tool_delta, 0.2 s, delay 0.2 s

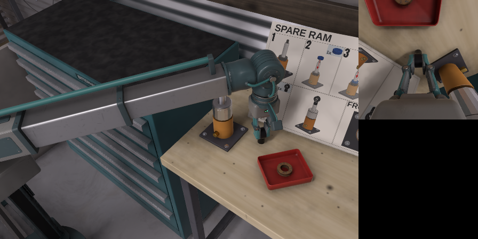R 146 723 647, -1 100 0, -98 -1 -19, 16. Base. Camera 1646, -9 70 71, 99 13 0

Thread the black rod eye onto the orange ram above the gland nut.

R500500411501500484484 B500500500
